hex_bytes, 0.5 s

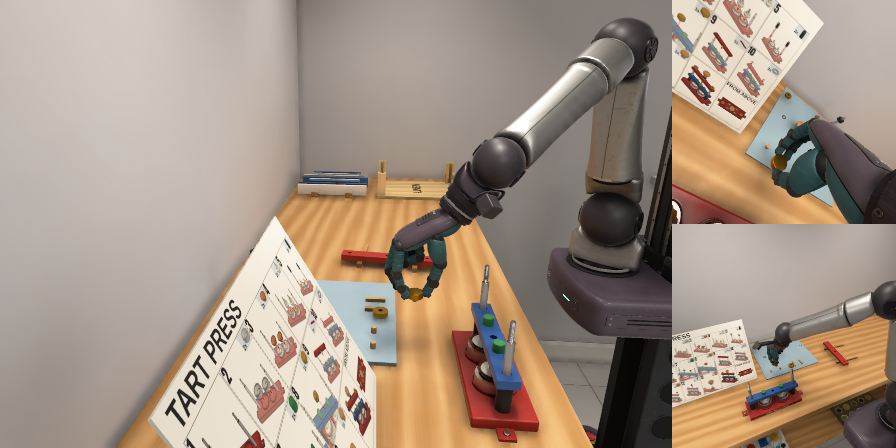R 129 366 743, 0 100 0, -100 0 10, 18, tips 14 29 124, 24 62 126, 7 62 125, -10 43 56, -22 42 51. Base. Camera 488, 0 32 95, 100 0 0

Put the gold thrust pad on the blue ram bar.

A193B4818800800800F6B80D8067FE8097FB7F3800800800800800800800800800800800800
